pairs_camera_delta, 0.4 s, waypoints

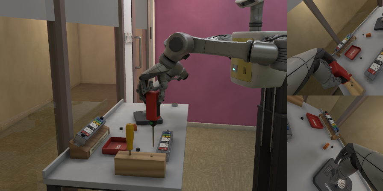R 74 43 1675, -3 94 33, -94 9 -34, 8, tips 17 33 122, 19 68 124, 7 47 80, -11 43 71. L 34 15 1067, 1 98 20, 90 8 -44, 36, tips 14 -24 134, 26 -76 136, 7 -76 136, -11 -47 60. Base. Camera 1325, -2 -98 -21

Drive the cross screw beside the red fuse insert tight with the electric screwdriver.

R: position x=+0 y=+0 z=+0 rotation rx=-0.1 ry=+0.0 rz=+0.0 grip=-1 thumb thumb_x=+0 thumb_y=+0 thumb_z=+0 index index_x=+0 index_y=+0 index_z=+0 middle middle_x=+0 middle_y=+0 middle_z=+0 ring ring_x=+0 ring_y=+0 ring_z=+0 | L: position x=+8 y=-3 z=+19 rotation rx=+0.2 ry=+16.9 rz=+3.1 grip=-15 thumb thumb_x=+1 thumb_y=-25 thumb_z=-7 index index_x=-2 index_y=+13 index_z=-3 middle middle_x=-1 middle_y=+13 middle_z=-4 ring ring_x=+0 ring_y=+1 ring_z=+0 | base forward=+0 left=+0 turn_left=+0.0
